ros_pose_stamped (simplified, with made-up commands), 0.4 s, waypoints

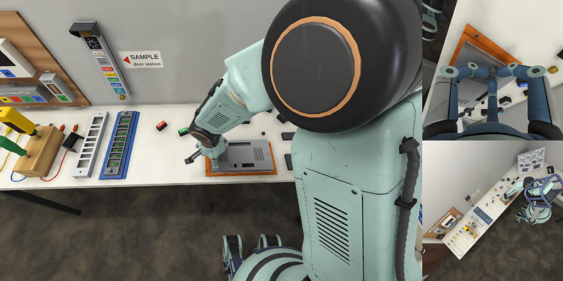R 368 196 50, 17 -9 -98, 98 15 16, 17, tips 0 -16 132, 14 8 132, -14 8 132. Base. Camera 42 209 682, 52 -1 -85, -1 -100 0
pose: {position: {x: 0.3678, y: 0.1960, z: 0.0503}, orientation: {x: 0.652, y: 0.752, z: 0.024, w: 0.095}}
gripper: {position: 0.0169}
thumb: {thumb_x: 0.0000, thumb_y: -0.0163, thumb_z: 0.1325}
index: {index_x: 0.0145, index_y: 0.0082, index_z: 0.1325}
middle: {middle_x: -0.0143, middle_y: 0.0081, middle_z: 0.1324}
base: {forward: 0.0000, left: 0.0000, turn_left: 0.000}

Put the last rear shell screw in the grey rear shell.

pose: {position: {x: 0.4006, y: 0.0600, z: 0.0708}, orientation: {x: 0.620, y: 0.776, z: 0.045, w: 0.108}}
gripper: {position: 0.0180}
thumb: {thumb_x: 0.0000, thumb_y: -0.0173, thumb_z: 0.1325}
index: {index_x: 0.0140, index_y: 0.0078, index_z: 0.1328}
middle: {middle_x: -0.0153, middle_y: 0.0091, middle_z: 0.1324}
base: {forward: 0.0000, left: 0.0002, turn_left: 0.000}
